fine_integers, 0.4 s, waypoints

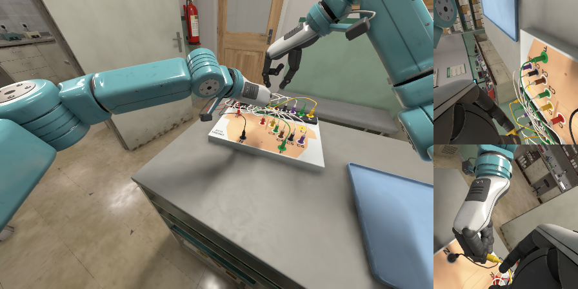R 627 -169 233, 17 -11 -98, 34 94 -4, 11, tips 16 28 124, 16 65 126, 6 44 75. L 627 -118 177, 81 -23 -54, 28 96 1, 0, tips 15 -36 124, 16 -58 125, 6 -45 63. Base. Head 0 43. Camera 202 0 389, 73 0 -68, 0 -100 0
62728,-16929,23335,4988,29116,-1149,1115,1552,2830,12446,1554,6528,12572,618,4362,7459,62703,-11810,17690,3022,21224,-1553,22,1506,-3600,12401,1610,-5760,12506,649,-4484,6272,0,0,0,7,7512

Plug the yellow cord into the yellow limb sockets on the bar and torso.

58925,-5981,23341,1954,30600,-463,1095,1558,2782,12444,1564,6499,12566,613,4359,7467,58182,-4906,17632,1274,21145,-646,0,1579,-4548,12093,1738,-4770,12161,645,-4485,6347,-4,-14,0,30,7495
